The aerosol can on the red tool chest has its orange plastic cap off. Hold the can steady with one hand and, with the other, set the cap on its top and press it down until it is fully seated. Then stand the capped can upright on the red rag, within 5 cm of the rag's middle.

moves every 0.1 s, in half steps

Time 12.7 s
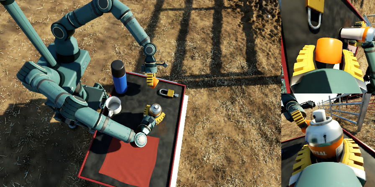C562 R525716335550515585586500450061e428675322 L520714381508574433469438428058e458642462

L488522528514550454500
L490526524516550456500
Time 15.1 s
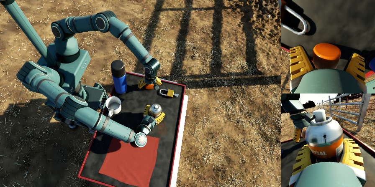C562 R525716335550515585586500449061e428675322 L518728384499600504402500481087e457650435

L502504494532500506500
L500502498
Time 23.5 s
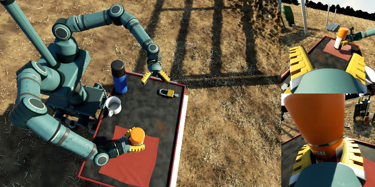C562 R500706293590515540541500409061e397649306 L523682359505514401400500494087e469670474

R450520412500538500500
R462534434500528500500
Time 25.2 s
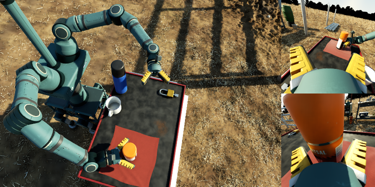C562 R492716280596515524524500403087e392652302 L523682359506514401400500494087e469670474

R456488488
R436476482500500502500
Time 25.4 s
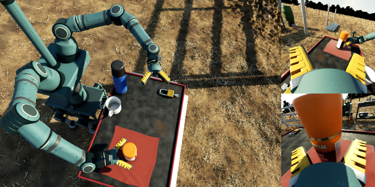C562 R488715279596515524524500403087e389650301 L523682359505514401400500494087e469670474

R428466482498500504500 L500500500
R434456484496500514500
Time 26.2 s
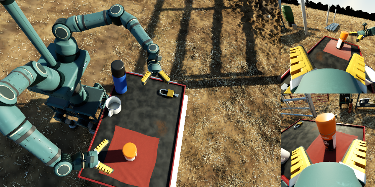C562 R469701274591536522523500403087e378631310 L522682359505514401400500494087e469670474

hold
hold
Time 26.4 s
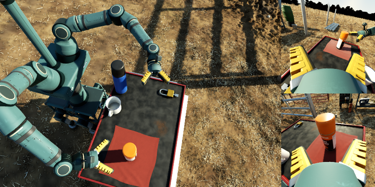C562 R469701274591536522523500403087e378631310 L523682359505514401400500494087e469670474

hold
hold
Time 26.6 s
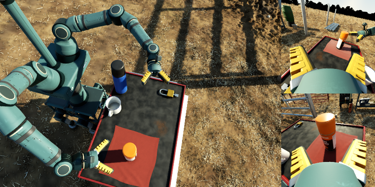C562 R469701274591536522523500403087e378631310 L523682359506514401400500494087e469670474

hold
hold
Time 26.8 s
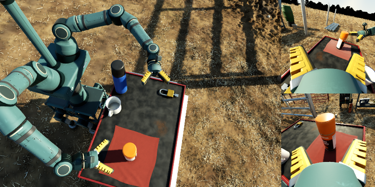C562 R469701274591536522523500403087e378631310 L523682359506514401400500494087e469670474

hold
hold
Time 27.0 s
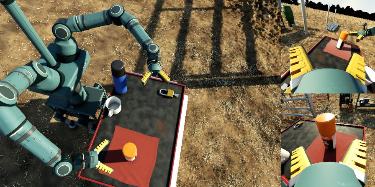C562 R469701274591536522523500403087e378631310 L523682359506514401400500494087e469670474

done
